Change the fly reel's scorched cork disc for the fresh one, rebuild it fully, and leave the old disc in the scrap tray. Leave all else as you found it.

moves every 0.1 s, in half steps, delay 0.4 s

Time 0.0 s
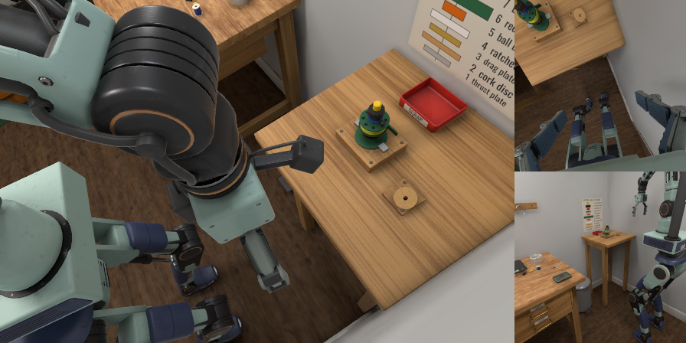C562 R482605281500600500540500408138e403495280

hold
B505500503
B517500509
B532501517
B546502524
B553502528
B554502529
B550502526
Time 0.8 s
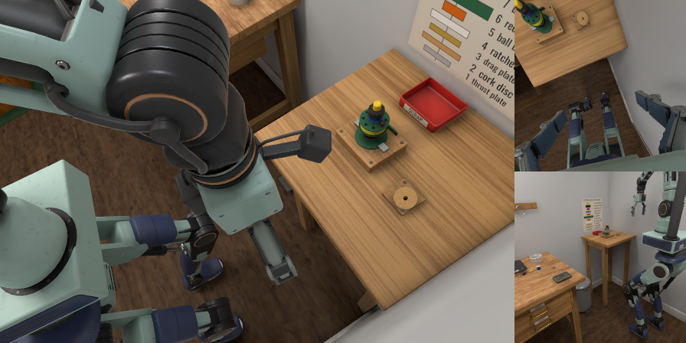C562 R485604285501600500541500409138e405495281

B539501520
B524501513
hold
hold
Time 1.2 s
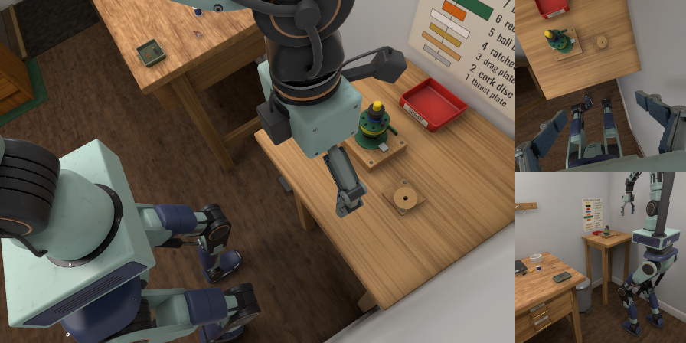C562 R505605304500600500549500413138e424495293

hold
hold
hold
hold
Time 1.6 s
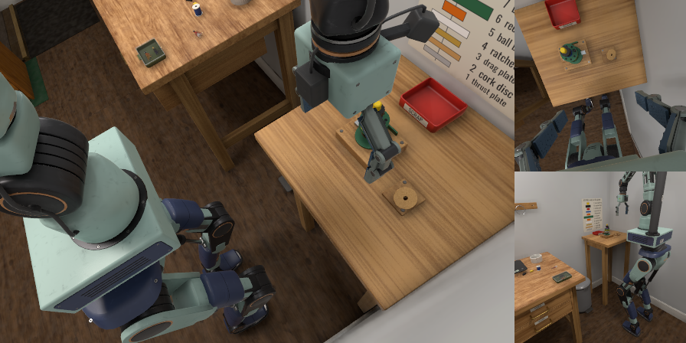C562 R512605313500600500552500414138e434495301

R507502510500508500460
R514504520500518500460
R521504533500528500460
R525504537500534500460
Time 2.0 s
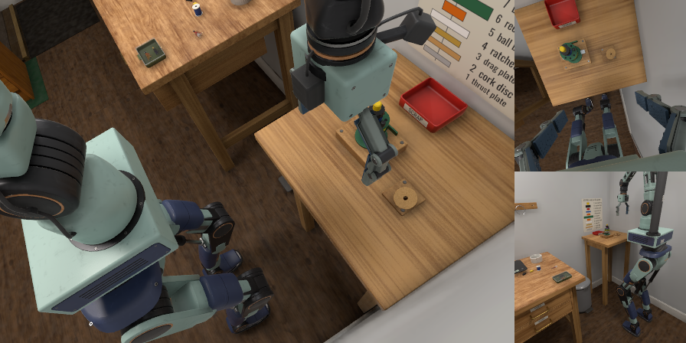C562 R511605312500600500551500414138e433495300

R528506540500536500460
R528506540500536500460
R528506540500536500467
R528506540501536499500
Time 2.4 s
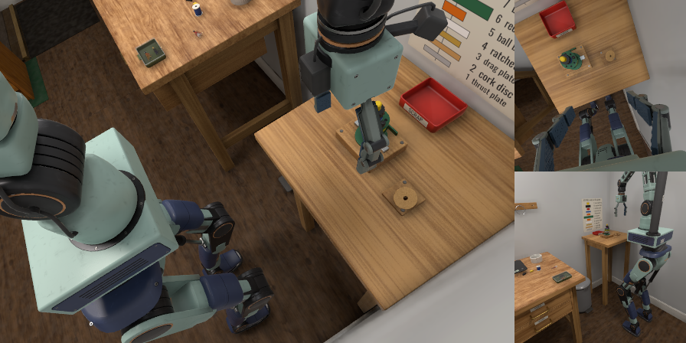C562 R515605317500600500537500407105e436496302

R528506540501536499500
R527504541500536500500
R527506541500536500500
R530506541500536497500
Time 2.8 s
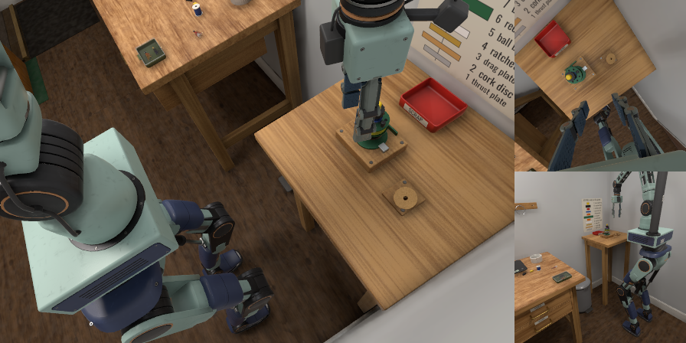C562 R521607326500600500511500401050e443498306

R528506540500536497500
R527506538500536500500
R521506533500536500500
R515508524501534499500
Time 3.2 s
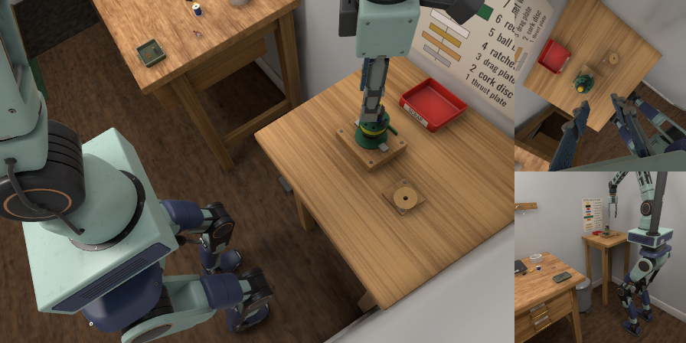C562 R527608335500600500483500401050e449501311

R513514518501530499500
R513520518500524500500
R510526513500520500500
R504526504500518500500
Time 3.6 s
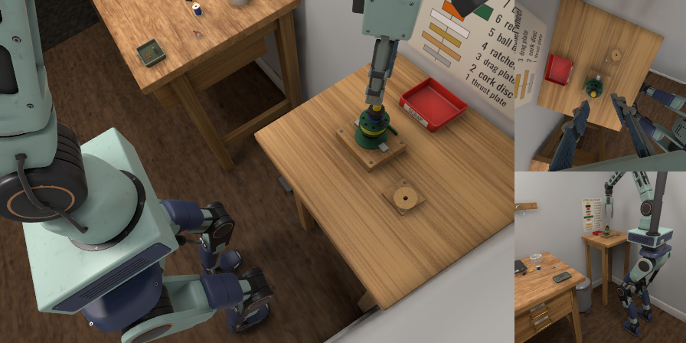C562 R532609343500600500457500410050e454505316

R500516500501510499500
R499508501
R500502500500500500500
hold
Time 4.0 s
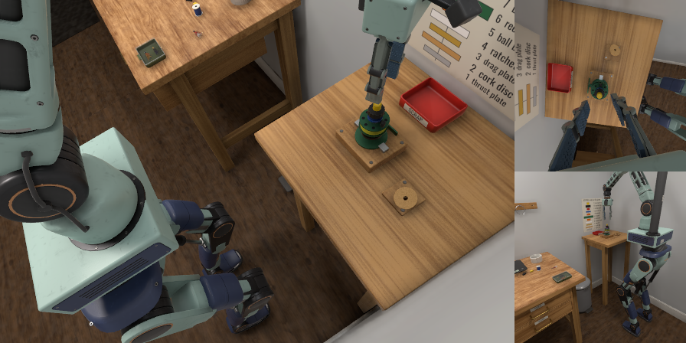C562 R534614346500600500442500419050e458508320

hold
hold
hold
hold
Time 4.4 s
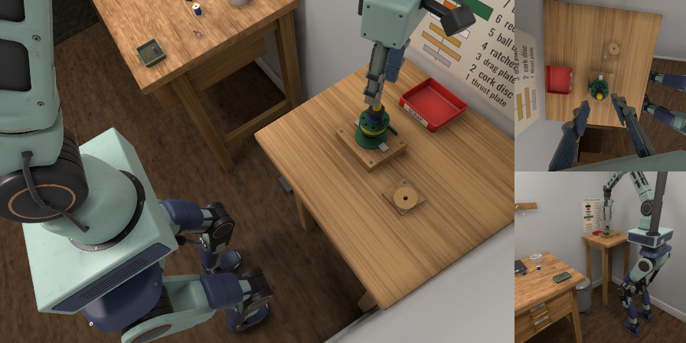C562 R534615346500600500439500421050e458509320

R500512503500500500475
R499524504
R499544504
R499554504
R499546501
R500530500
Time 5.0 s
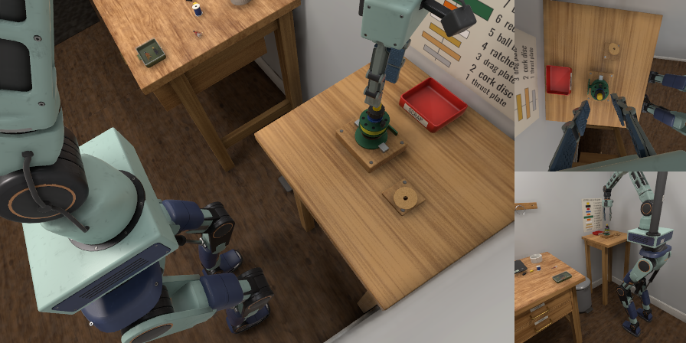C562 R534616346500600500439500421047e459509320

R500514500
R500504500
hold
R500498500500500500475
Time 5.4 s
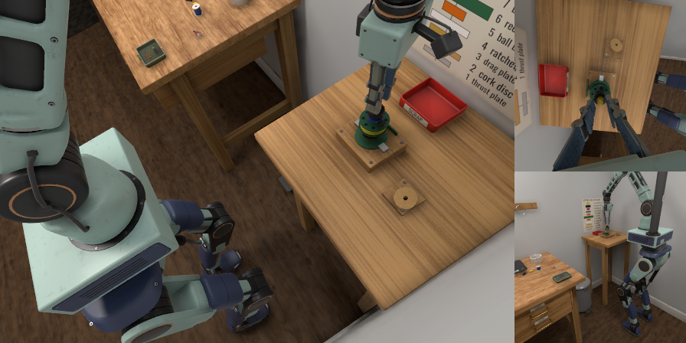C562 R534626347499600500439500420025e462512322

R500500500
hold
hold
hold
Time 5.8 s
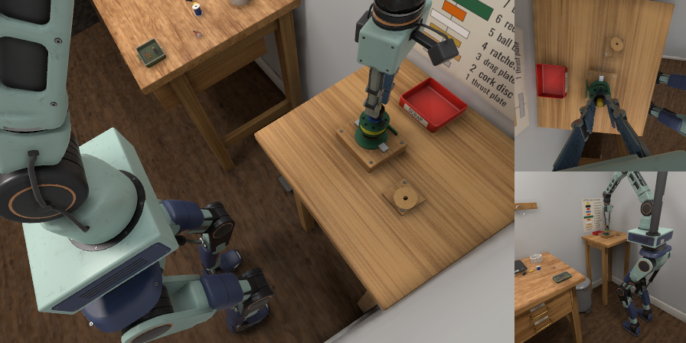C562 R534628347500600500439500421025e462512323

hold
hold
hold
R500492500
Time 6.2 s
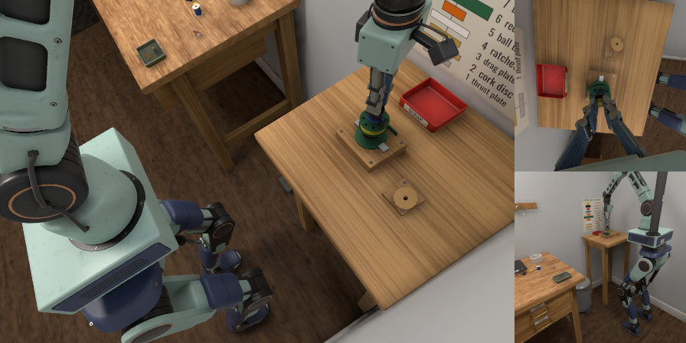C562 R534628347500600500439500421014e462512323

R500484500
R500474500
R499464501
R496464504
R490472513
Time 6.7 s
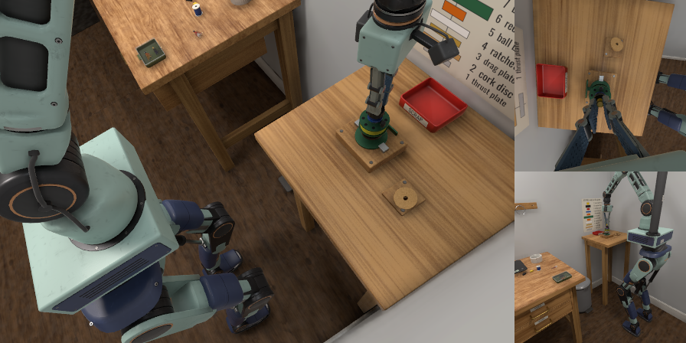C562 R534628347499600500439500421014e462512323

R473482535
R453500558
R445528572
R447552569
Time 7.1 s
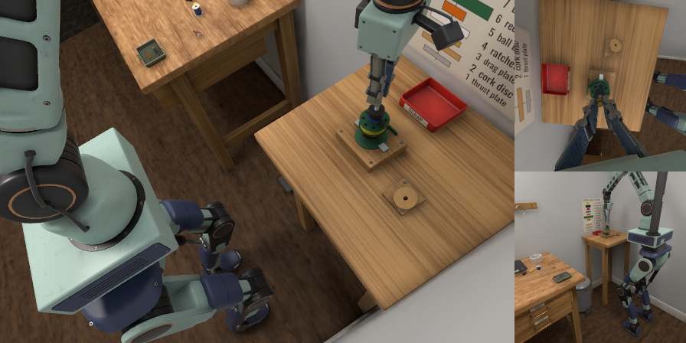C562 R533621347500600500439500421014e460510322

R459580552500500500500
R473598532
R489608514
R497608503
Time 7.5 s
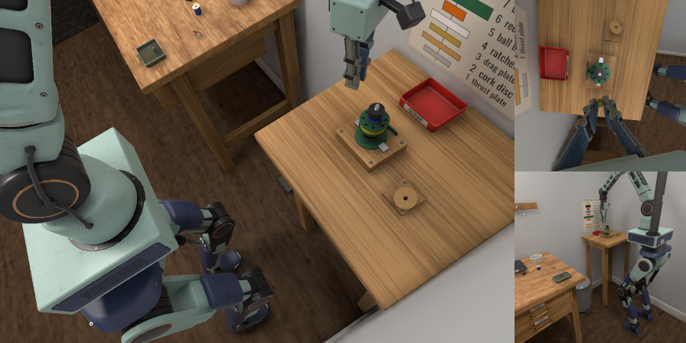C562 R523623360500600500439500420014e455509325

R500596500
R500578500
R500552500
R501528499
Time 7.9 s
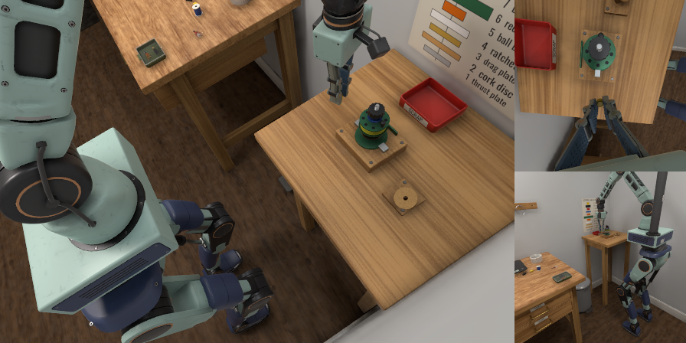C562 R518645366499600499439499421014e460515333

R500512497
hold
R500502500
hold
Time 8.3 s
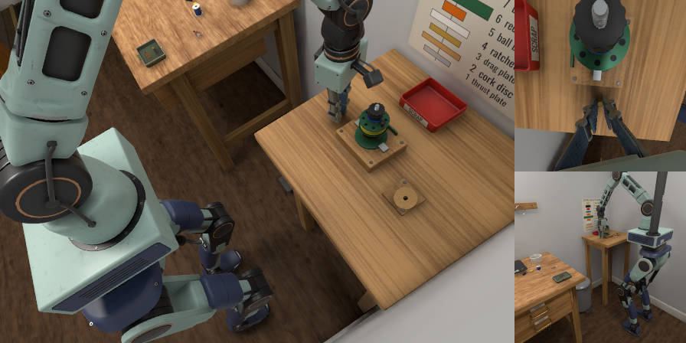C562 R518660366500600500439500421014e466524338

R500502500500500500510
R500502500500500500509
hold
hold
R500496500
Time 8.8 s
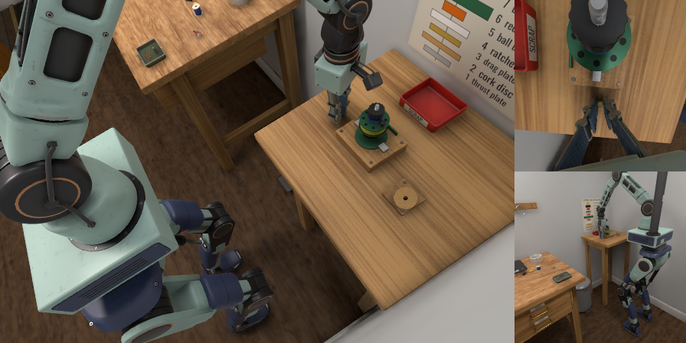C562 R518660366500600500439500421014e467525338

R500488500500508500500
R500476500500516500500
R500458500500524500500
R500446500500532500500
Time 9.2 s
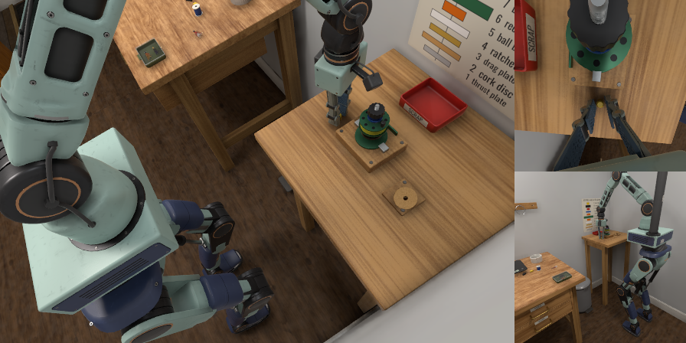C562 R518661366500600500439500421023e467525338

R500442500500534500500
R499442501500536500500
R500442500500536500500
R500444500500536500500
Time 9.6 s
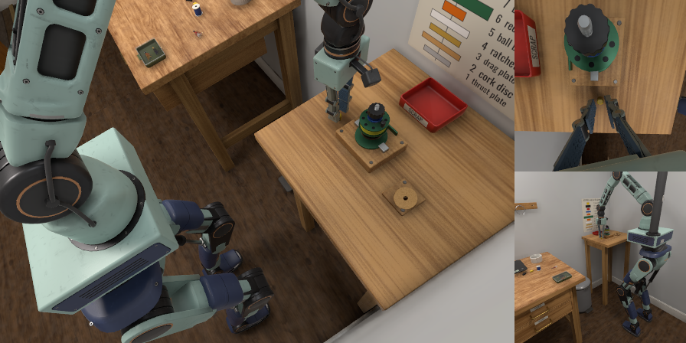C562 R518655366500600500431500428023e464522338

R501446499500536500500
R504452496499534501500
R507458493499534501500
R507462490500536500517
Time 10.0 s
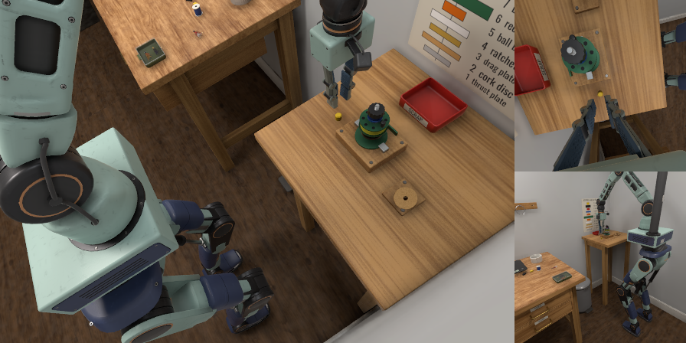C562 R518643366500600500414500449023e458516337

R510466487500534500500
R514470483500534500500
R520472477499534501500
R524472470500536500500
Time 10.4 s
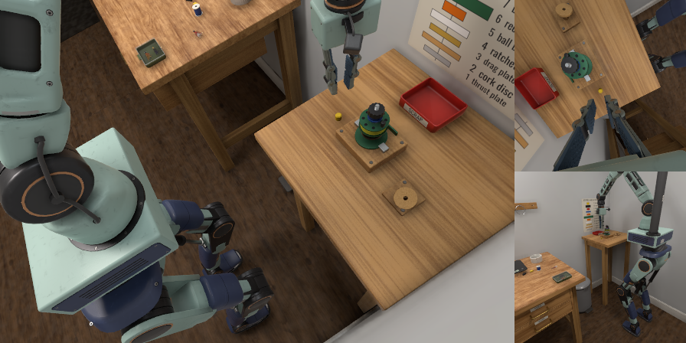C562 R519632365500600500404500473023e453512336

R527476465500536500500
R528484461500534500500
R533492459499534499500
R533498459499534499500
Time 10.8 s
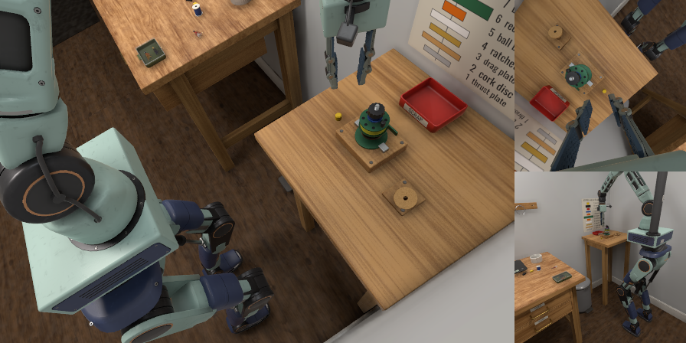C562 R522625361500600500400500499040e451510334

R527504465500530500500e520508492
R521514473500524500500
R514532483500514500500
R507548490
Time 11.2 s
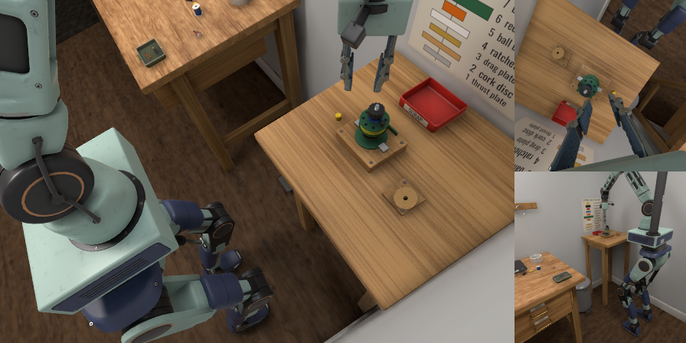C562 R529621353500600500403500526040e453511333

R501546496
R501532499
R500516500
hold
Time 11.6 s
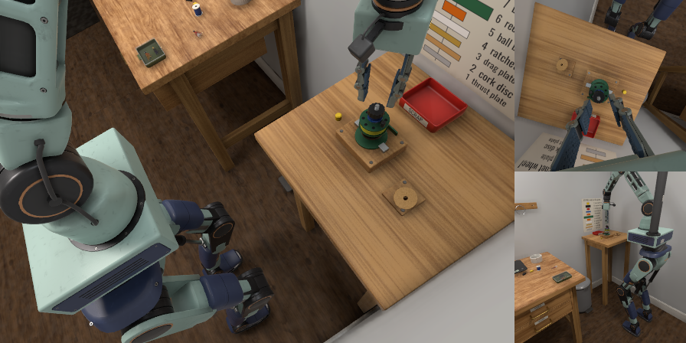C562 R533624347500600500410500543040e457513332

hold
R500498500500500500477
R500500500
hold
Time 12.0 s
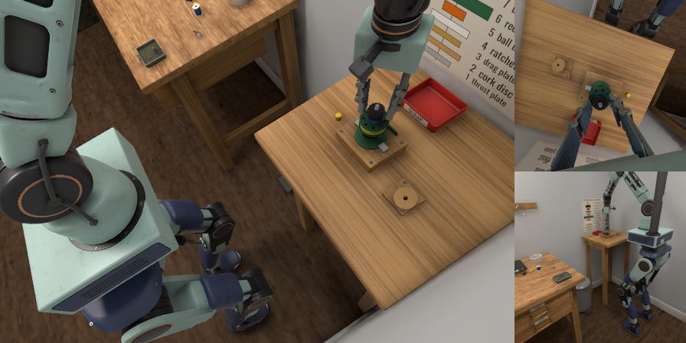C562 R534632346500600500410500543040e460516334

hold
hold
hold
hold
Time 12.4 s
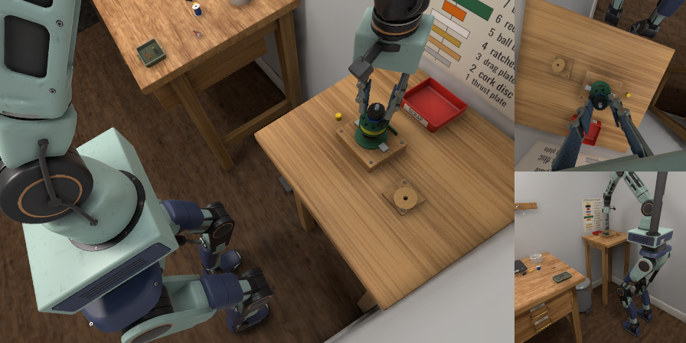C562 R534632346500600500410500543031e460516334

hold
R500500500500488500500
R500500500500476500500
R500500500500466500500
R500500500500458500500
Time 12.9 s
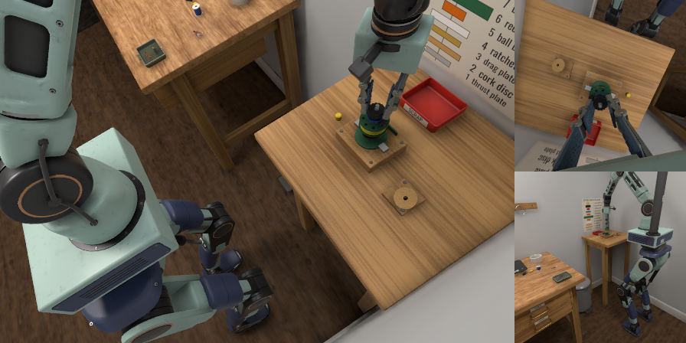C562 R534632346500600500410500543028e460516334

R500500500500452500500
R500500500500444500500
R500500500500436500500
R500500500500428500500
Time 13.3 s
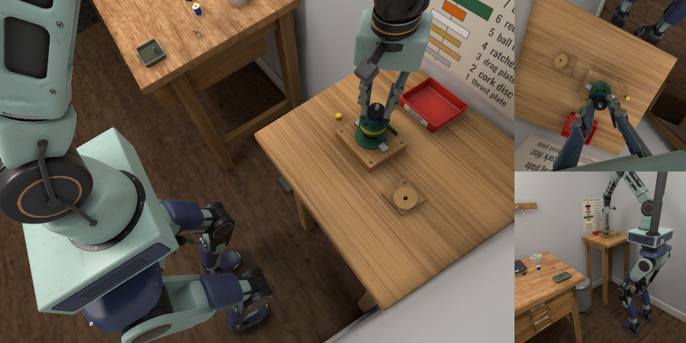C562 R534632346500600500404500529028e460515333

R500500500500412500500
R500500500500398500500
R500500500500392500500
R500500500500392500500
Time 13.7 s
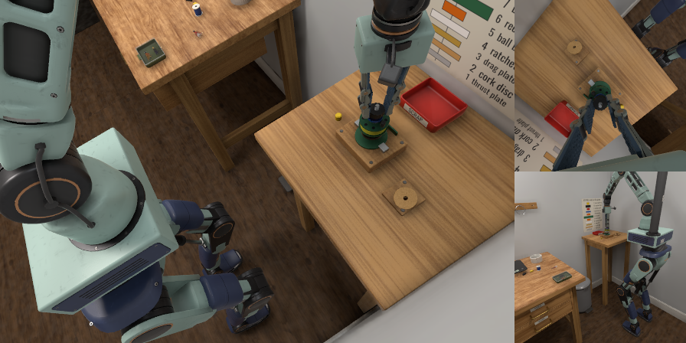C562 R534632346500600500401500489028e461515329

R500500500501390501500
R500500500500390503500
R500500500499390501500
R500500500500390500500
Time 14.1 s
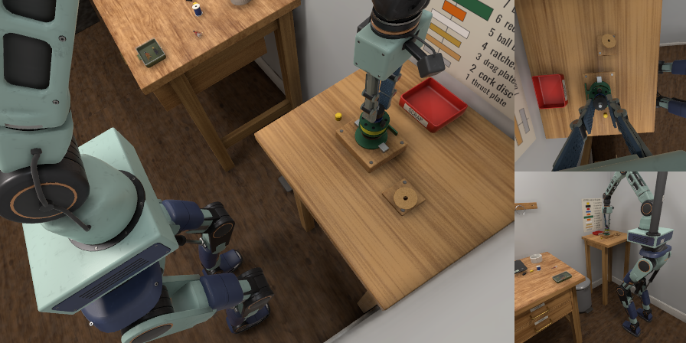C562 R534632347500600500433500426028e463514324

R500500500500390500500
R500500500500390500500
R500500500501390501500
R500502500499390501500
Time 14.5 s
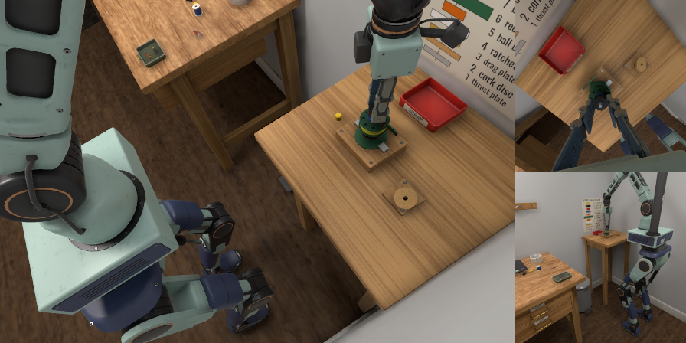C562 R534631347500600500509500400028e466513318

R500502500499390501500
R500502500501392501500
R500502500501392501500e517508463
R500502500500390503500
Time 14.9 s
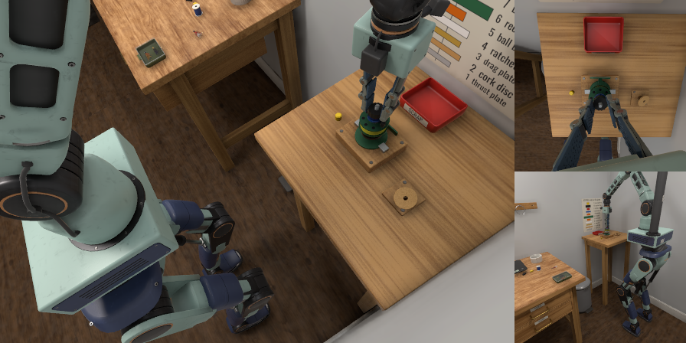C562 R534631347500600500579500439028e468514312

R500502500500390503500
R500502500500390503500
R500502500500392503500
R500502500500394503500
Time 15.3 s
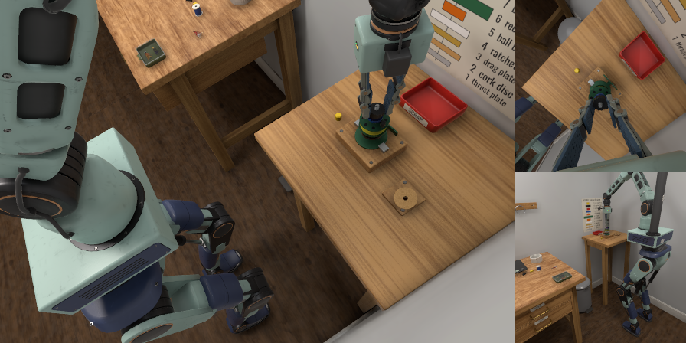C562 R534631347501600500599499516028e471515306

R500502500499412501500
R500502500500438500500
R500502500500466500500
hold
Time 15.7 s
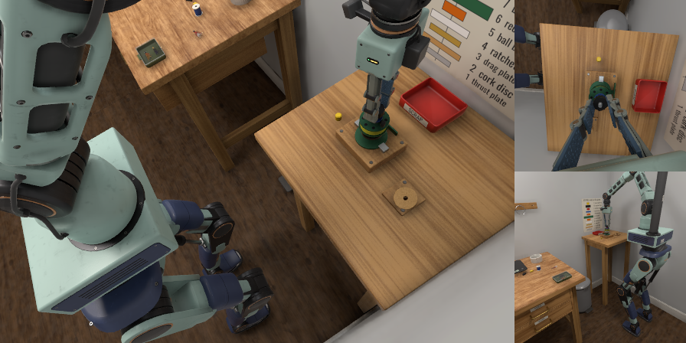C562 R534631347500600500555500583028e474517299

hold
R500502500500524500510
R500502500500550500500
R500500500500580500500
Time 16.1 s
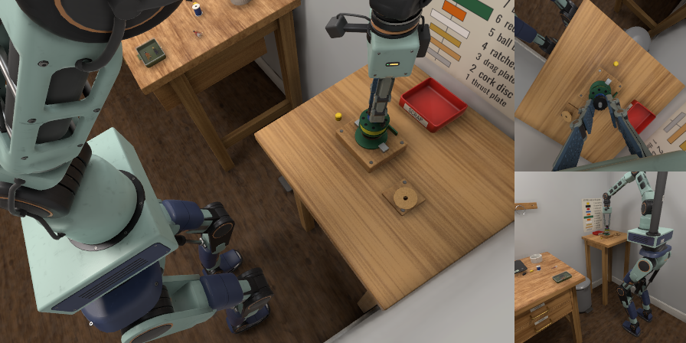C562 R534631346500600500509500600028e476519295

R499498501500600500500
R500500500500610500500
R501500501499612499500
R500500500499612499500
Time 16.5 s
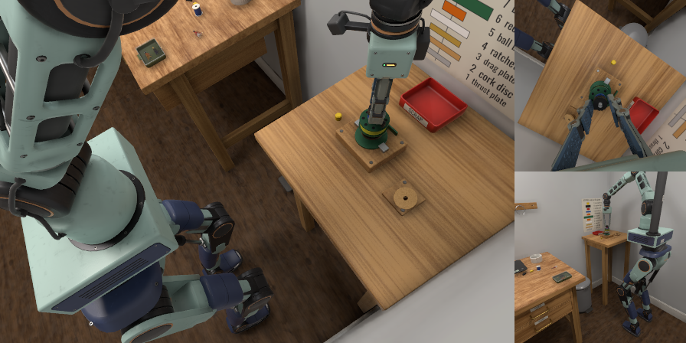C562 R534632346500600500526500597039e475518297

R500498500500612500500
R500498500500610500500
R500500500500612500500
R500500500500612500500
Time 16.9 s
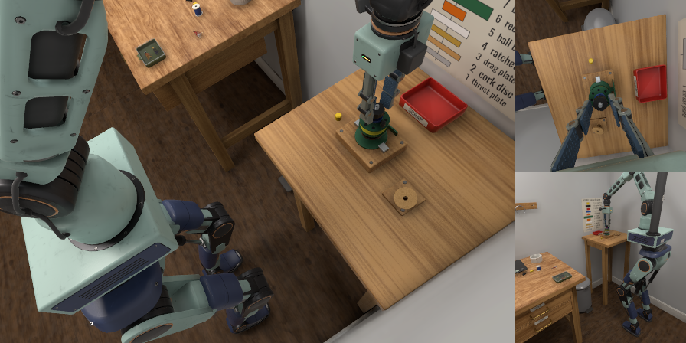C562 R534631347500600500587500550039e472516303

R500500500500610500500
R500500500499610499500
R500500500499612499500e490498524
R500500500500610500500
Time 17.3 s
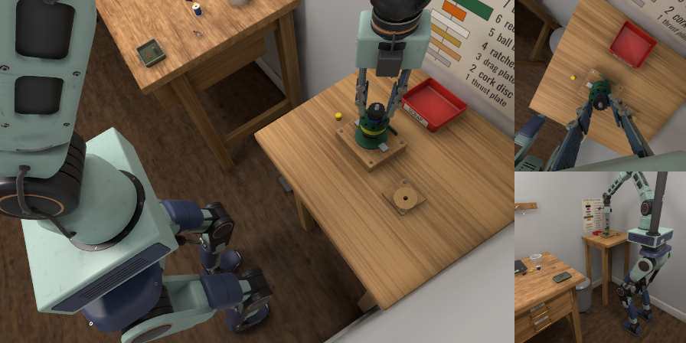C562 R534631347500600500595500469039e469514310

R501500499500610500500
R500500500500612500500
R499500501500612500500
R500500500499612499500
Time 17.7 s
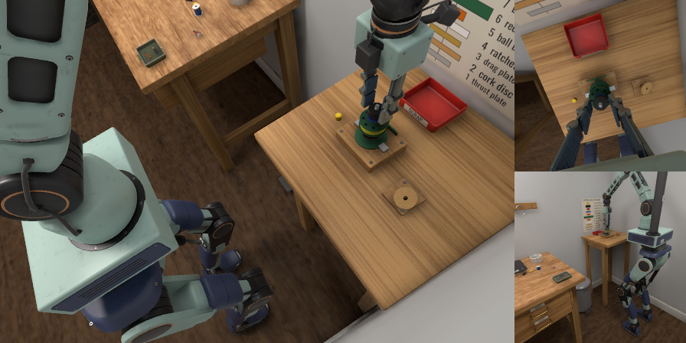C562 R534631347500600500541500409039e467513316

R500500500499610499500
R500500500500610500500
R500500500500610500500
R500500500500612500500
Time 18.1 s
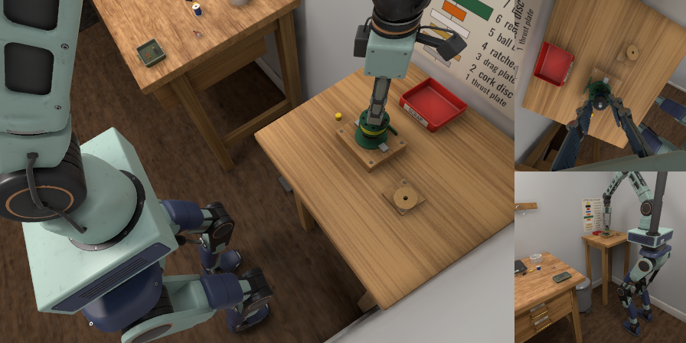C562 R534631347500600500460500408039e464513321

R499500501499610499500
R500500500499612499500
R500500500500612500500
R500500500500610500500
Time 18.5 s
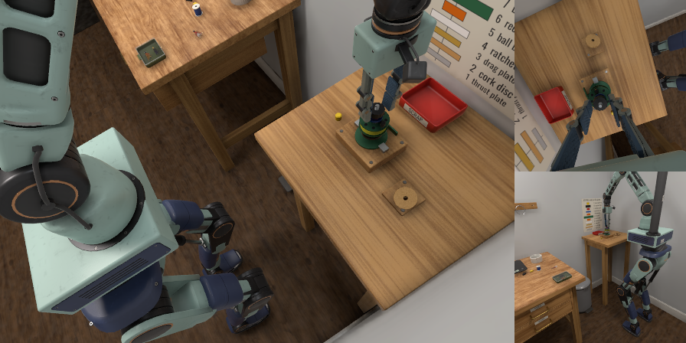C562 R534631346500600500405500468039e462514328

R500500500500608500500
R500500500499588499500
R501500499499560499478
R500500500500510500500
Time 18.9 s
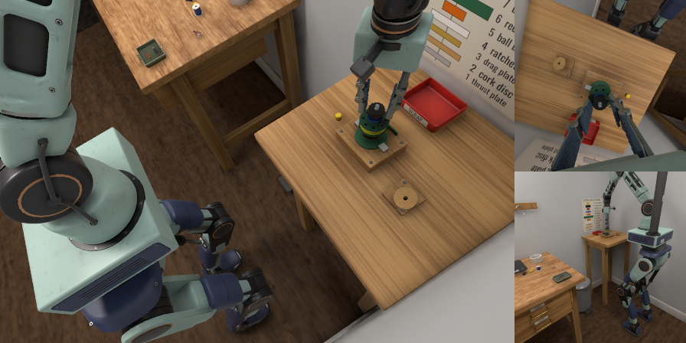C562 R534631347500600500413500549039e459516335

R500502500500462500500
R501500499500424500500
R500500500500400500500
R500500500500392500500
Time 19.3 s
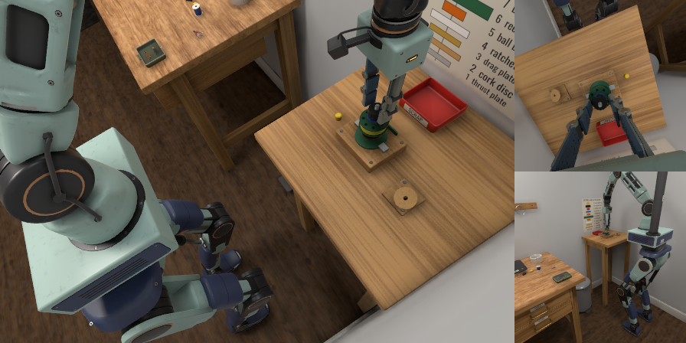C562 R534631347500600500460500592039e457518340

R500500500501390501500
R500500500501386501500
R500500500500388500500
R500500500499390501500
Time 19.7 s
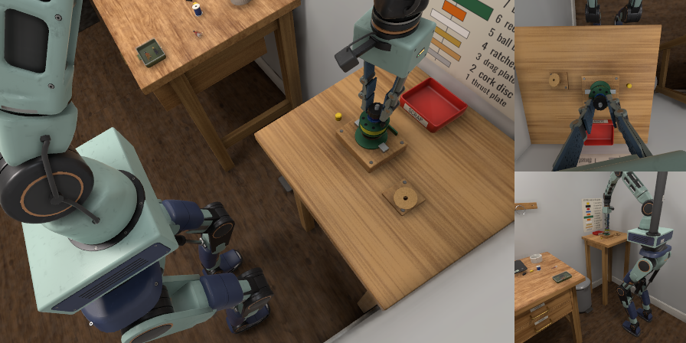C562 R534631347500600500422500562029e459516336

R500500500500390503500
R500500500501388501500
R500500500500388503500e514498463
R500500500499388501500
